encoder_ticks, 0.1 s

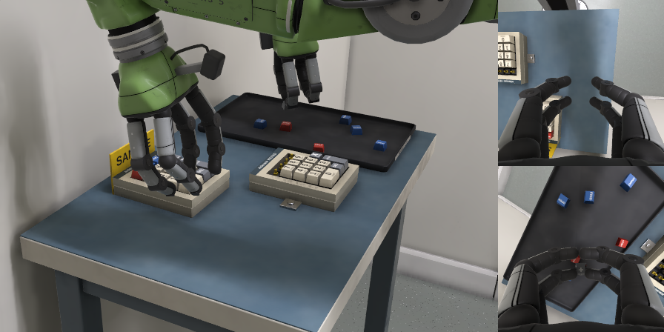R joints -11 4 34 64 121 142 9, 496 -136 55, -12 -9 -99, -58 82 0, 0, tips 18 -10 128, 18 5 127, -18 13 130, -18 -14 130. L joints 9 2 61 34 117 155 15, 478 250 102, -31 -10 -95, -2 99 -11, 30, tips 18 23 146, 18 -23 147, -18 -23 147, -18 23 147. Torso joints 817. Base. Camera 126 841 452, 38 -81 -44, -90 -44 2
1928,2095,2436,2778,3426,3658,2153,0,18,-10,128,18,5,127,-18,13,130,-18,-14,130,2156,2070,2743,2432,3382,3812,2222,30,18,23,146,18,-23,147,-18,-23,147,-18,23,147,817,0,0,2048

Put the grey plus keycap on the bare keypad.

1880,2039,2498,2781,3413,3634,1915,0,18,-11,128,18,6,126,-18,5,126,-18,-6,127,2156,2069,2744,2433,3382,3812,2222,29,18,23,146,18,-23,147,-18,-23,147,-18,23,147,817,0,0,2048
